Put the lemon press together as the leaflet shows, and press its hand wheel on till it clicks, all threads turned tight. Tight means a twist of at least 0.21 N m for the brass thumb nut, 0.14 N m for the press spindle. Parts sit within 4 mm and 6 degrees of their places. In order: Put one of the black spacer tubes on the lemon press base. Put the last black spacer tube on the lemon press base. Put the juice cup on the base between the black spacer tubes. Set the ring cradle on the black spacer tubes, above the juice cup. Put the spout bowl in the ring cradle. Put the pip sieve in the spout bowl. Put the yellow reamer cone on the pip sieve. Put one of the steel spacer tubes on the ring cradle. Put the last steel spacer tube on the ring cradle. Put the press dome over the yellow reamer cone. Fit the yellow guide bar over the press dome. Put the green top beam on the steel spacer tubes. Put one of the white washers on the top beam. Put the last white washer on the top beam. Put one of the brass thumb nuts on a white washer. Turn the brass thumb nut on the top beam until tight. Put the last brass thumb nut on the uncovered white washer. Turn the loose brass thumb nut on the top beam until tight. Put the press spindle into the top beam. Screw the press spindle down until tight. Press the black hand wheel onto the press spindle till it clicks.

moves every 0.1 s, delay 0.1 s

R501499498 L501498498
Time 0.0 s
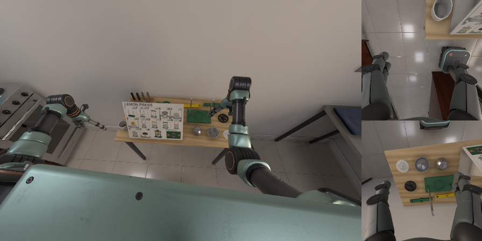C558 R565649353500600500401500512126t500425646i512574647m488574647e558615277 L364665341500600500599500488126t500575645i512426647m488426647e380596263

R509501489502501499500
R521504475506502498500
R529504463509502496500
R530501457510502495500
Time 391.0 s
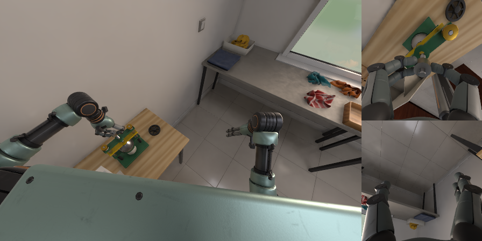C558 R583645320515596526401512513126t500425646i512574647m488574647e572630236 L415642318500600500600500510024t500524629i512484632m488482631e371584253

hold
L501498499500484500500
L501498499501468500500
L501499499501463500500
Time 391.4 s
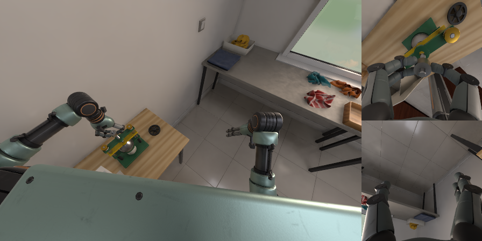C558 R583645320515596526401512513126t500425646i512574647m488574647e572629236 L415642318500600500597500526024t500524629i512484632m488482631e371584252

L500499498500465500500
L500498498500479500500
hold
L501498499500499500500
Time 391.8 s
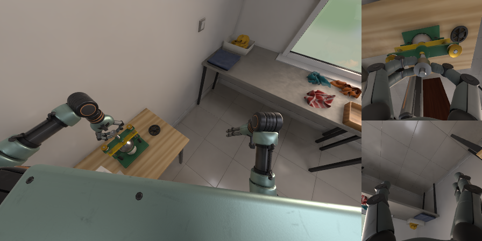C558 R583645320515596526401512513126t500425646i512574647m488574647e572630236 L415642318500600500579500562024t500524629i512484632m488482631e370583252

hold
hold
hold
L500499499
L498499499
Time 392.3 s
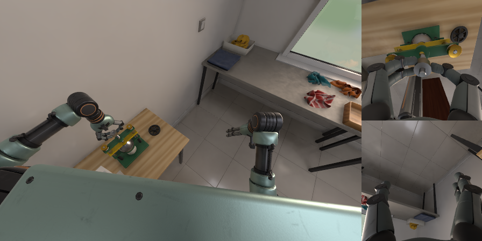C558 R583645320515596526401512513126t500425646i512574647m488574647e572630236 L415642318500600500579500562024t500524629i512484632m488482631e371584252

L497500499
L499502499
L501504499
L501504499
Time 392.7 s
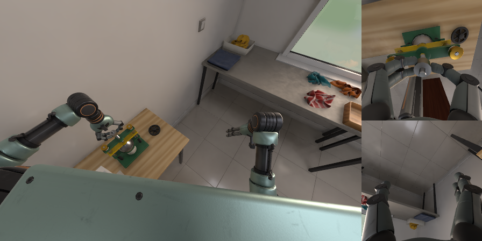C558 R583645320515596526401512513126t500425646i512574647m488574647e572630236 L414643318500600500579500562024t500524629i512484632m488482631e370583252

L500504498
L501504498
L501503499
L501503499
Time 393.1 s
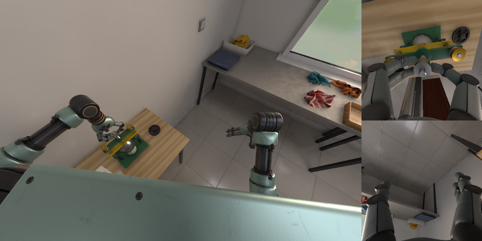C558 R583645320515596526401512513126t500425646i512574647m488574647e572630236 L414646318500600500579500562024t500524629i512484632m488482631e372587251

L501504498
L501504498
L501504499
L501504499
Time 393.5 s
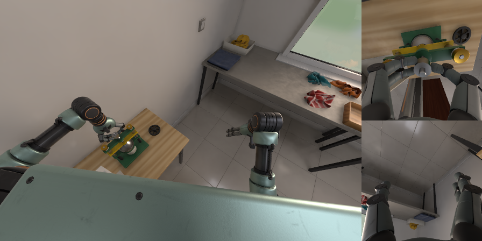C558 R583645320515596526401512513126t500425646i512574647m488574647e572630236 L414648318500600500579500562024t500524629i512484632m488482631e374590250

L500504499
L500503499
L501502498
L501498499
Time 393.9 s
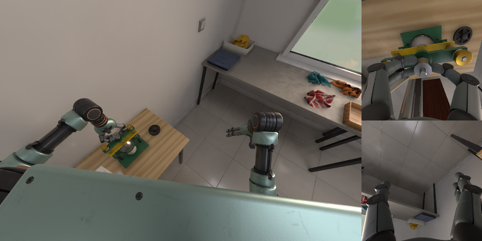C558 R583645320515596526401512513126t500425646i512574647m488574647e572630236 L414650319500600500579500562024t500524630i512484631m488482630e375593249

hold
hold
hold
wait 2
L501498499500514500500
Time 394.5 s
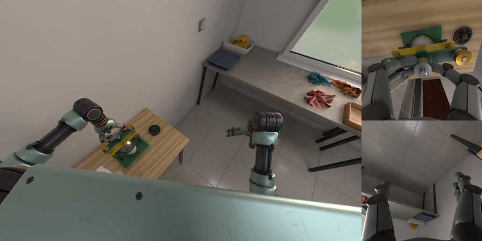C558 R583645320515596526401512513126t500425646i512574647m488574647e572630236 L414650319500600500579500562024t500524630i512484632m488482630e376593249

L501499499500529500500
L501499500500540499500t500491496i500507496m500509494
L501499500500548499500
L502499500501551500500
